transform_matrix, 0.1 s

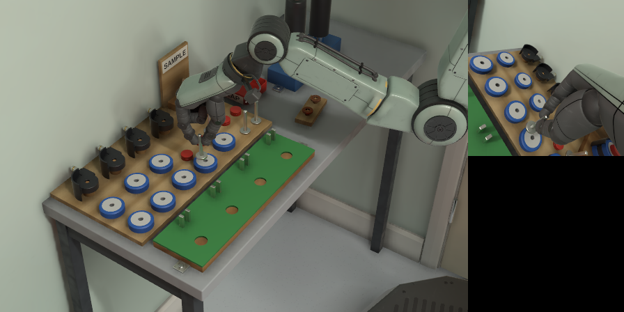R 616 86 104, 2 0 -100, 99 12 2, 0, tips 19 46 148, 22 67 149, 8 52 82, -13 49 72. Base. Camera 195 1219 1071, 23 -73 -64, -96 -29 0
matrix: -0.123 0.992 0.022 0.616 0.992 0.123 -0.003 0.086 -0.006 0.022 -1.000 0.104; gripper: 0.000; thumb: 0.019 0.046 0.148; index: 0.022 0.067 0.149; middle: 0.008 0.052 0.082; ring: -0.013 0.049 0.072
base: 0.000 0.000 0.000

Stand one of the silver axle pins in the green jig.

matrix: -0.166 0.986 -0.017 0.579 0.986 0.166 -0.001 0.125 0.002 -0.017 -1.000 0.106; thumb: 0.020 0.057 0.145; index: 0.023 0.058 0.146; middle: 0.008 0.052 0.078; ring: -0.013 0.050 0.069
base: 0.000 0.000 0.001
